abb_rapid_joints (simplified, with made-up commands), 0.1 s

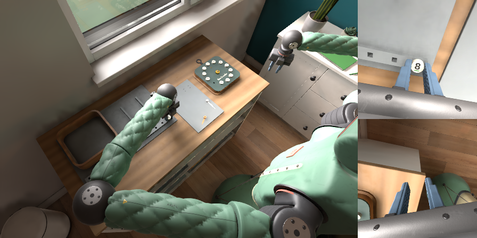R joints 100 99 -99 136 -90 92 108, 455 -512 90, 0 0 -100, -94 -34 0, 30. L joints 99 40 -106 114 -88 77 68, 691 101 34, 0 0 -100, -8 -100 0, 23. Torso joints 527. Base. Camera 303 452 968, 32 -36 -88, -73 -69 1
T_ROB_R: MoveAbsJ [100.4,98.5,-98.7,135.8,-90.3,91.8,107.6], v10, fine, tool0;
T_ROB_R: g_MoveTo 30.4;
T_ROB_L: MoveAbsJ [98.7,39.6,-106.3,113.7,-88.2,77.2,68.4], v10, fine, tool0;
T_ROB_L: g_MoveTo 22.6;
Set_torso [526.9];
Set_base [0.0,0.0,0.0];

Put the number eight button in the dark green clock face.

T_ROB_L: MoveAbsJ [99.8,38.7,-105.0,113.6,-86.6,78.5,69.1], v150, fine, tool0;
T_ROB_L: g_MoveTo 0.0;
Set_base [0.0,-0.1,0.0];
